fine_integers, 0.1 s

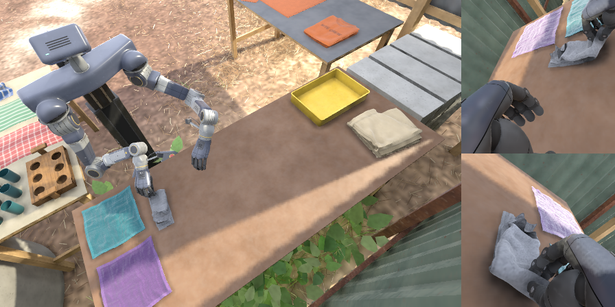R 453 -128 845, 19 -16 -97, 78 -58 25, 1, tips 17 44 122, 24 61 126, 4 61 125, -13 55 122, -28 56 109. L 568 138 954, 3 -9 -100, -35 93 -9, 49, tips 15 -15 124, 21 -79 125, 4 -79 126, -13 -79 122, -28 -81 109. Base. Camera 1164 -117 1959, -43 32 -84, 70 70 -9
45335,-12783,84546,26002,12983,1410,131,1749,4435,12160,2449,6051,12561,405,6080,12534,-1280,5515,12244,-2787,5623,10902,56804,13834,95382,-5568,30769,-1415,4936,1486,-1462,12438,2130,-7886,12549,373,-7909,12561,-1282,-7914,12158,-2803,-8131,10884,0,0,0

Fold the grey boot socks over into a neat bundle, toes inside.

46246,-13041,86096,25871,13731,1193,0,2021,7367,10434,1996,3839,11606,477,4983,12063,-1234,5423,12150,-2701,5643,10902,56797,13835,95367,-5568,30771,-1418,4945,1510,-1462,12437,2124,-7856,12551,377,-7871,12559,-1276,-7897,12163,-2797,-8151,10882,-1,-3,-1
